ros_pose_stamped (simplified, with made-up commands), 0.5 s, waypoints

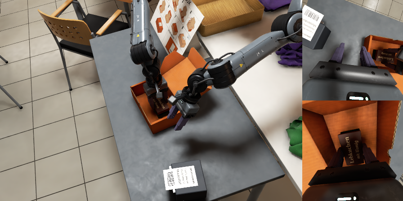R 551 -203 46, 6 8 -100, 80 -60 0, 57. L 669 -59 145, 40 -30 -87, -60 -80 0, 50. Base. Camera 1182 242 1052, -49 -38 -79, -48 87 -11
right_pose: {position: {x: 0.5512, y: -0.2034, z: 0.0462}, orientation: {x: -0.894, y: -0.446, z: -0.043, w: 0.023}}
right_gripper: {position: 0.0570}
left_pose: {position: {x: 0.6695, y: -0.0591, z: 0.1454}, orientation: {x: 0.917, y: -0.305, z: 0.245, w: 0.081}}
left_gripper: {position: 0.0496}
base: {forward: 0.0000, left: 0.0000, turn_left: 0.000}

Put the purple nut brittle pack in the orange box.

right_pose: {position: {x: 0.5512, y: -0.2056, z: 0.0526}, orientation: {x: -0.894, y: -0.446, z: -0.043, w: 0.021}}
right_gripper: {position: 0.0720}
left_pose: {position: {x: 0.6695, y: -0.0599, z: 0.1456}, orientation: {x: 0.917, y: -0.305, z: 0.245, w: 0.081}}
base: {forward: 0.0000, left: -0.0001, turn_left: 0.000}
